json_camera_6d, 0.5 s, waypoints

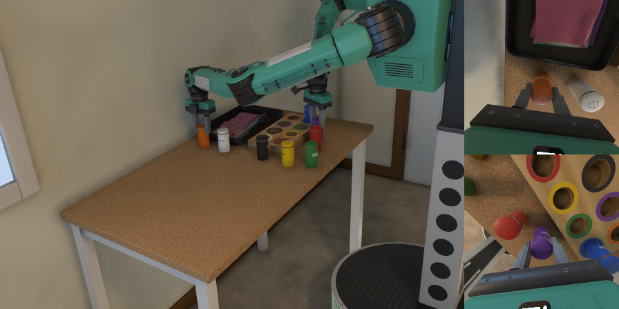R 320 -120 1835, 7 90 43, -49 -34 80, 41. L -113 -96 1874, 7 91 42, 81 20 -55, 42. Base. Camera 779, -8 -90 -43
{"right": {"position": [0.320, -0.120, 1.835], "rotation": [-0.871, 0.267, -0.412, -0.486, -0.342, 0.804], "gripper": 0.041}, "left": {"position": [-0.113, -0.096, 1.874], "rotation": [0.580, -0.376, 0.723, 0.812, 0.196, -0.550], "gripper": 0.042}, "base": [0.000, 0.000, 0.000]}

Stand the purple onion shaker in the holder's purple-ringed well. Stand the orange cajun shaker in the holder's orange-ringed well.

{"right": {"position": [0.312, -0.160, 1.827], "rotation": [-0.875, 0.264, -0.405, -0.478, -0.352, 0.805], "gripper": 0.036}, "left": {"position": [-0.113, -0.096, 1.874], "rotation": [0.580, -0.374, 0.723, 0.812, 0.197, -0.550], "gripper": 0.037}, "base": [0.000, 0.000, 0.000]}
